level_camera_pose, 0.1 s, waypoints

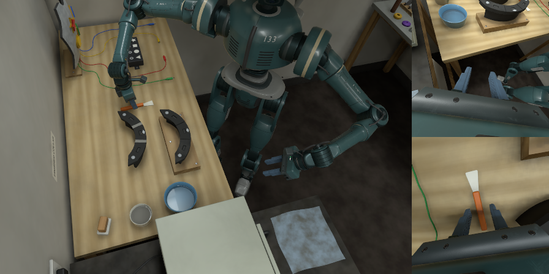R -262 1101 949, 16 98 6, 37 0 -93, 42. L 291 1013 581, -69 70 17, 24 1 97, 40. Base. Camera 1139, 5 82 57, 100 -6 0
R435775487516598506537500407042 L573753395431570517524501597040 B500500500

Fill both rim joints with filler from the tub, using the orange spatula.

R435776487516598506537500407042 L573753395431571515523502597040
